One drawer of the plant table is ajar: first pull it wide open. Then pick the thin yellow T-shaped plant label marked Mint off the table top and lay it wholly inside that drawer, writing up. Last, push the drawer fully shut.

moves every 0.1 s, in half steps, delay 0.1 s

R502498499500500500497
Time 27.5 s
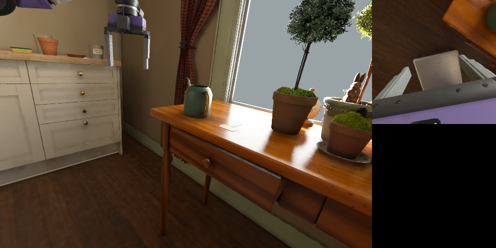C519 R450503409500600500600500500110e377461374

R512512498502504499500e493488511
R526534497503508498493e484472528
R542552495505512496500e483462547
R554566490508516494495e498478542
R562572481509518493500e513506520
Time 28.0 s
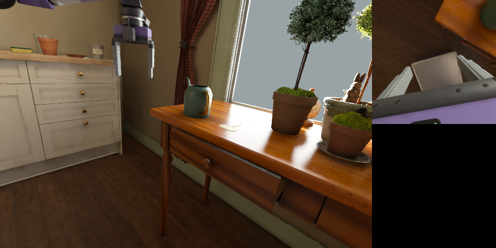C519 R457512408502600503600498493098e375456380

R564570472511520491495e524522504
R565566466514522492500e524526498
R566560458515522490495e526528497
R565554450515522490500e525526496
R564550446515522490495e529528495
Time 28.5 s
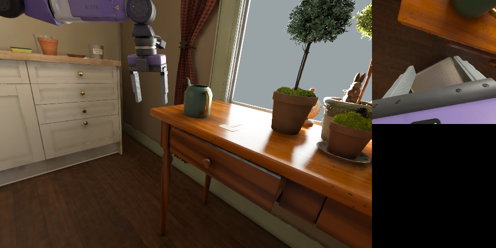C519 R475532399511598513596493473088e381461383

R563546442517522489500e532528495
R565542438517522489494e533530494
R566536435517524489500e539532492
R564534433520524489494e544534491
R564532433521522491500e550536488
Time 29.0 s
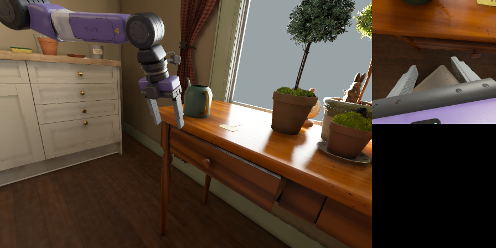C519 R492544382525593525587490451071e391470381

R564530433521522491493e557538485
R567530436521520491500e561540480
R569530442521520494496e567540475
R562526456519518495500e560532475
R547520473516512498500e545522479
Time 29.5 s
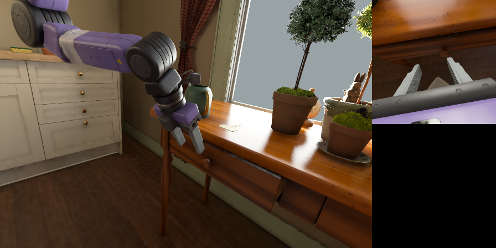C519 R511553364538585537574496433060e408481376

R526510484510506500500
R511502494
hold
hold
hold
hold
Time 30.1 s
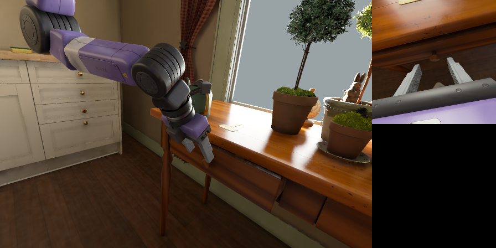C519 R516556362540582541571500430060e415484372

hold
R498498501
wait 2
R503500500500500500496
R511512507
R518528513500502500489
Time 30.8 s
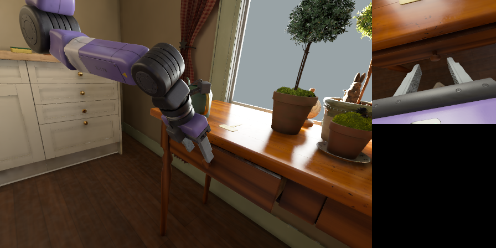C519 R516556362540582541571500430060e414484372

R522540518
R523542520500500500497
R520532515e517506496
R512520508
R507510505
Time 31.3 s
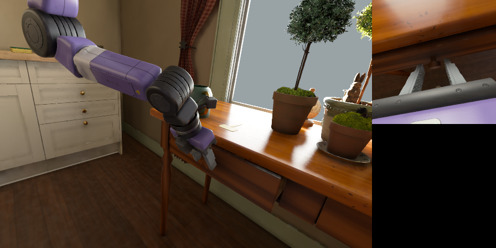C519 R522566366540582541571500430046e419486370

R505506503
hold
hold
R498498501500500500460
R500498500500500500460
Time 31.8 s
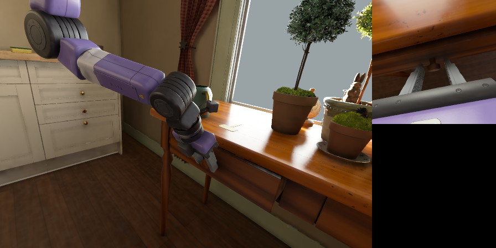C519 R523567367540582541571500430046e420486370

R500498500500500500460
R500498500500500500471
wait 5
R479498481
R459498458
R441498442
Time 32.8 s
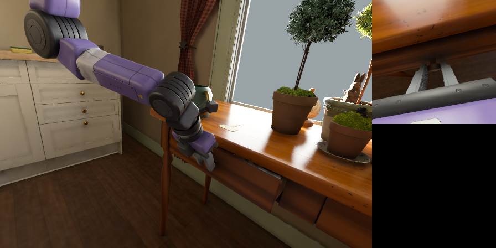C519 R522567366541582541571500430030e419486370

R435498434e480490511
R431498430e483492511
R428498429e485494507
R428498429e487496503
R429498431e490496497
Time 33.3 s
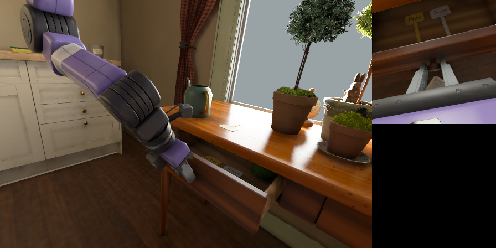C519 R505567349541581541571500430030e414484371

R429498431e493498495
R432498434e497500493
R443498445e499502493
R456498458
R473498476
